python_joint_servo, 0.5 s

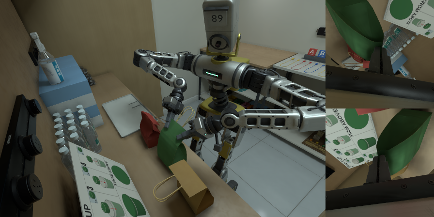R joints 108 24 -108 126 -141 68 26, 455 16 1074, 75 32 -58, -63 10 -77, 2. L joints 101 64 -106 124 -106 25 -45, 471 110 1077, 54 -66 -52, 63 -9 77, 2. Torso joints 446. Base. Camera 818 458 1574, -50 -65 -57, -74 66 -9
right.servo_j([1.881, 0.414, -1.878, 2.194, -2.453, 1.193, 0.459])
right.gripper.move(0.002)
left.servo_j([1.765, 1.122, -1.847, 2.165, -1.850, 0.439, -0.784])
left.gripper.move(0.002)
torso.move(0.446)
base.move(0.000, 0.000, 0.000)

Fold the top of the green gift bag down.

right.servo_j([1.881, 0.414, -1.876, 2.191, -2.444, 1.186, 0.445])
right.gripper.move(0.050)
left.servo_j([1.762, 1.120, -1.847, 2.159, -1.849, 0.440, -0.785])
left.gripper.move(0.000)
